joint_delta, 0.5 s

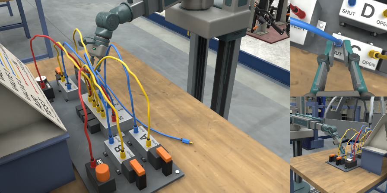R joints -12 84 57 56 5 -52 -10, 720 165 76, 50 18 -85, 34 -94 0, 17. Torso joints 700. Camera 1053 1131 633, -43 -71 -55, -85 53 -3

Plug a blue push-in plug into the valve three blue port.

R502510494494497478501503
